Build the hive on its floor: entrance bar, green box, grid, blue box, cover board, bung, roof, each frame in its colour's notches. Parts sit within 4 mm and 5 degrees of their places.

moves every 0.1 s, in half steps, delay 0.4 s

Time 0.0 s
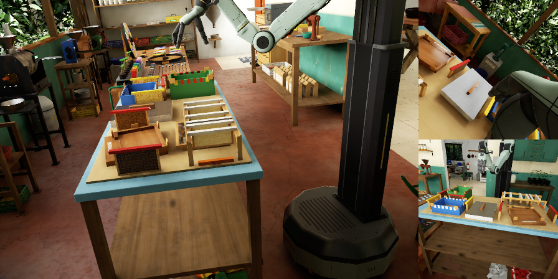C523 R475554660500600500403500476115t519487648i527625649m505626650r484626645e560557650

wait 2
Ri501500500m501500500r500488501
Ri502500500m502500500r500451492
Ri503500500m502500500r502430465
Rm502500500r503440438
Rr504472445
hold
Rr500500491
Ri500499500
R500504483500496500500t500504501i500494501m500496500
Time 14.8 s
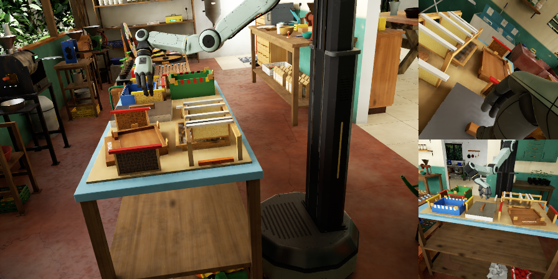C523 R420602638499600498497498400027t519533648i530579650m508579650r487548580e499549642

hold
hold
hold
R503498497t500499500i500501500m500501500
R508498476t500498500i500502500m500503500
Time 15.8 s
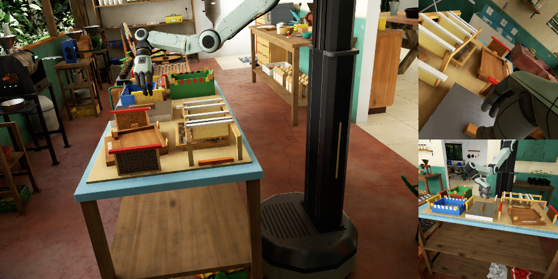C523 R421601636499600498497498400029t519532648i530580650m508580650r487548580e499551641

R538492401
R538494401499498498500
R540496402500498500500
R542496401500498500500
R545496402499496498500
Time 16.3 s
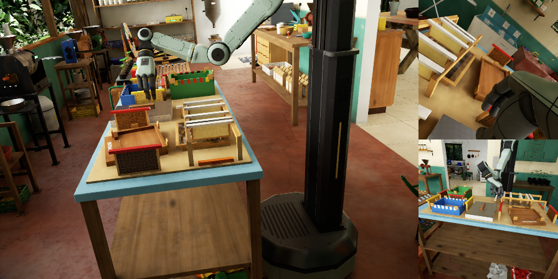C523 R429598611498600499499499400031t519531648i531582650m508582650r487548580e507563628

R545496404
R548496405
R550496405498498501500
R550494406498496501500
R552496406
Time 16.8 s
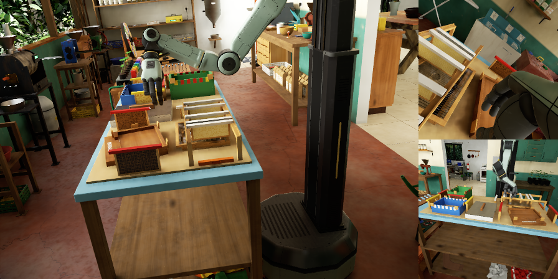C523 R440597584499600500501500400032t519531648i531582650m508582650r487548580e515571615

R553496408499498498500
R556496409499496498500
R556496411
R558500410
R559504412500498500500
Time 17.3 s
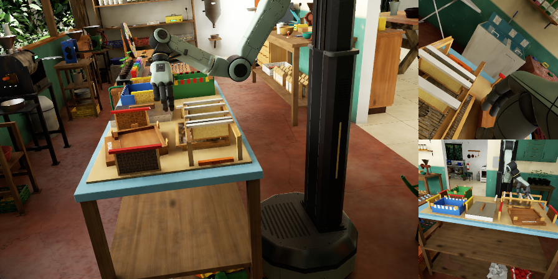C523 R454596557499600500503500400032t519531648i531582650m508582650r487548580e524576604

R561510413500496500500
R561522417
R560534420497498499500
R556550428
R553564435498498501500
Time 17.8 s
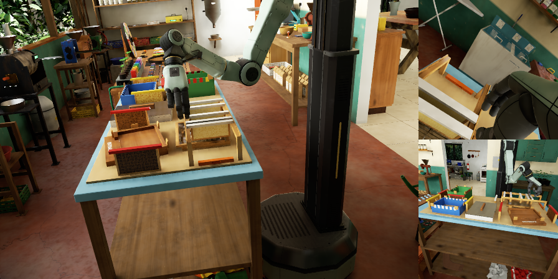C523 R470595532499600501506501400032t519531648i531582650m508582650r487548580e531579594

R549570441498496501500
R544566447
R533552462
R522534475
R510518488
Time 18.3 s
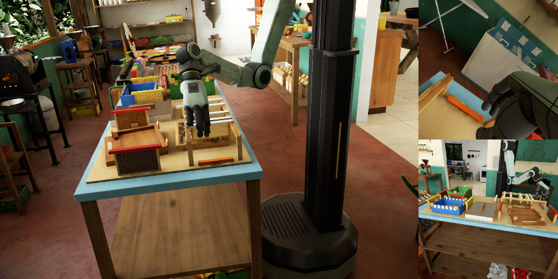C523 R486607511499600501508501400032t519531648i531582650m508582650r487548580e542582589

hold
hold
hold
R510504505
R518512508499498498500
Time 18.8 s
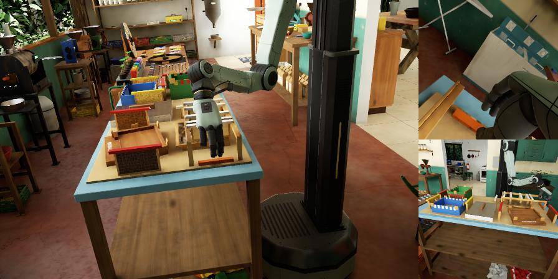C523 R494619501499600500509500400032t519531648i531582650m508582650r487548580e547584588

R513524506
R505532502
R503532501
R500524500
R500512500
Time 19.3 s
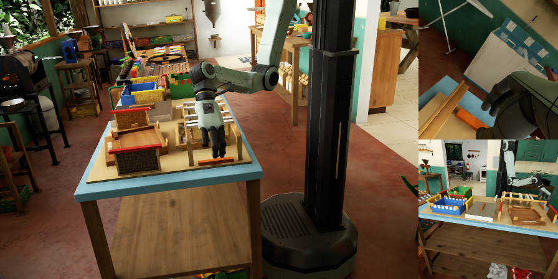C523 R496620502500600500510500400032t519531648i531582650m508582650r487548580e548584589

hold
R500500500
Rt500501500i500498500m500498500
Rt500504500i500495500m500495500
hold
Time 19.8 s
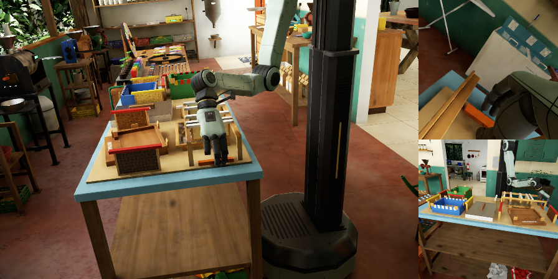C523 R496627503500600500510500401032t519531648i531582650m508582650r487548580e550585590

Rt500504500i500495500m500495500
Rt500504500i500495500m500495500
Ri500495500m500495500
Rt500503500i500495500m500495500
Rt500504500i500495500m500495500
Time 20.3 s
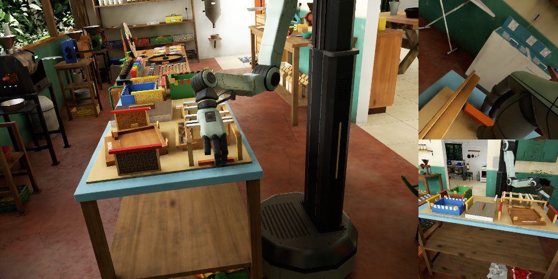C523 R496627503500600500510500401024t519534648i531577650m508578650r487548580e550585590

Ri500495500m500495500
Rt500501499i500499499m500499499
Rt500505498i499498498m500498498r500500499
Rt501510497i499497498m500497498r500500496
Rt501511497i499496499
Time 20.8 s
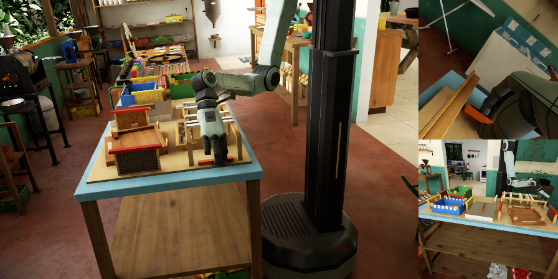C523 R496627503500600500510500401013t520538649i531571650m508571650r487548580e550585590

Rt501509498r500500496
Rm500496498r500500497
Ri499495498r500500497
Rr500501497
R500496500
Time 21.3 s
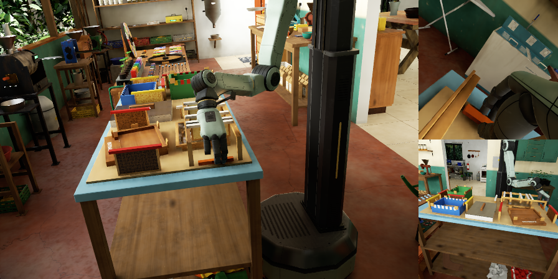C523 R496627503500600500510500401012t520540648i530571650m508571650r487548576e550585590

R500476500r500501497
R500452500
R500436500i500496499r500501497
R500432500502500499500
R500430500
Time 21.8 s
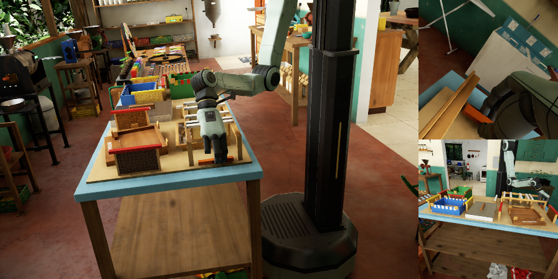C523 R496626503500600500510500401012t520539648i530570649m508570649r487549572e550585590

R498428501r500501499
R487432505500506500500
R469440509500512500500
R442460515502522499500
R419478522502532499500
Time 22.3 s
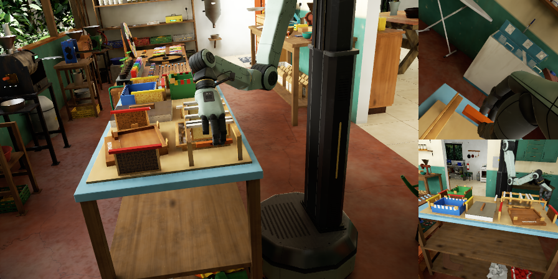C523 R496608503500600500510500400012t520539648i531570650m508570649r487551568e547583587

R410490527500536500500
R409496530498538501500
R411502531500538500500
R409506532501538502500
R408512532501538502500
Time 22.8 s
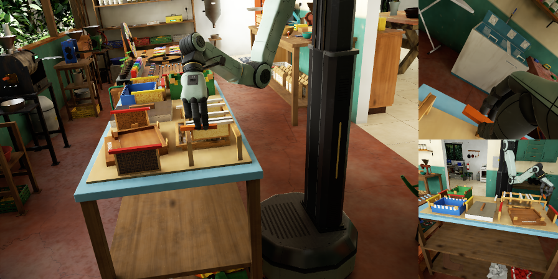C523 R482596507500600501490501400012t520539648i531570650m508570649r487551568e540580585

R408518534501536502500
R409520536501536502500
R410522538499538503500
R410524540499538503500
R410524540501536502500
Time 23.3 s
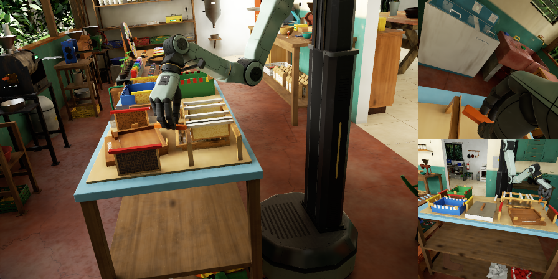C523 R457598515501600500456501410012t520539648i531570650m508570649r487551568e532577586

R409526543501538502500
R410526544501538504500
R411528546501538504500
R411528546501536502500
R414530545501536502500
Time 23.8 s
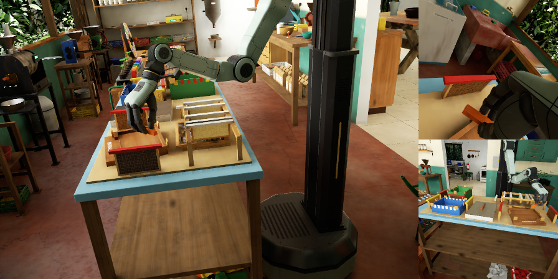C523 R435603525501600500430501428012t520539648i531570650m508570649r487551568e524573588

R421530545501534502500
R441524535501526504500
R460516524501518504500
R481510511
R494502502
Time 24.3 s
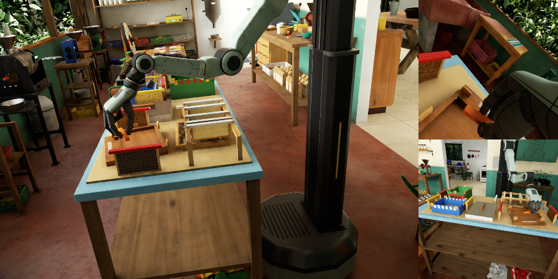C523 R408612539502600500408501460012t520539648i531570650m508570649r487551568e513565588

hold
hold
hold
hold
R499506496496502500500
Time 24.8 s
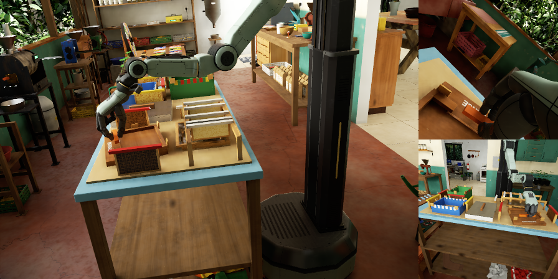C523 R400615543500600500405500470012t520539648i531570650m508570649r487551568e507560588

R495514493493502498500
R496520495495500498500
R499520498
R500522500
R503520501
R505512502
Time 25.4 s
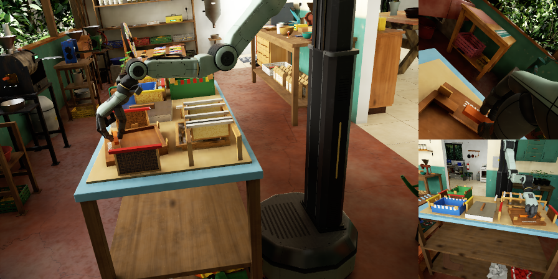C523 R400616542501600498404500471012t520539648i531570650m508570649r487551568e507560588

R510506503t501507498i499497499m500498499
Rt500502500i500499500m500499500
Rt500499500i500501500m500499500
Rm500501500
Rt500499500i500501500
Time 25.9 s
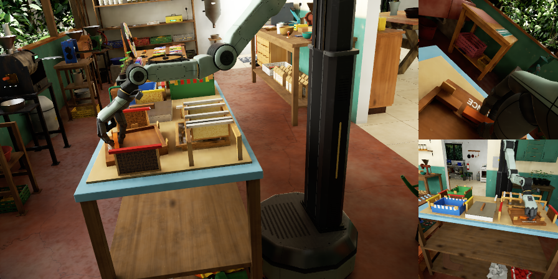C523 R400621542501600497404500470012t520539648i531570650m508570649r487551568e507560588

Rt500499500m500501500
Rt500497500i500503500m500503500
Rt500495500i500507500m500507500r500499503
Rt500496500r500498507
Rt500498500i500504500r500497508
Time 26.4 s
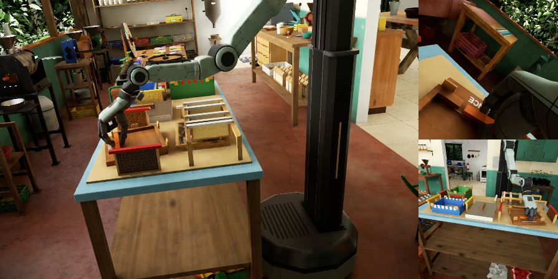C523 R401621542501600497404500470015t520538648i531572650m509572649r487551568e508561589

Rm500501500r500498508
hold
Rr500500503
hold
Rr500500501
